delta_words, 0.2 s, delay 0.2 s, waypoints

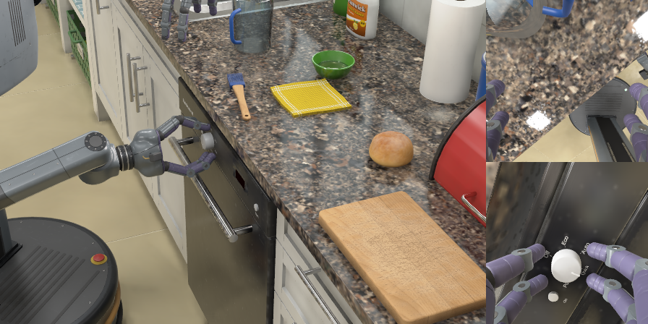R -87 1019 1638, 93 0 36, 16 90 -41, 51, tips 22 -36 176, 22 35 176, -22 35 176, -22 -36 176. L -126 804 1856, 0 100 0, -39 0 -92, 151, tips 22 88 176, 22 -88 176, -22 -88 176, -22 88 176. Camera 1795, 0 55 84, 100 -1 0

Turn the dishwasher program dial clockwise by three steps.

R left 8 near 3 tipaway 0 close 1t500500500i500500500m500500500r500500500 L right 0
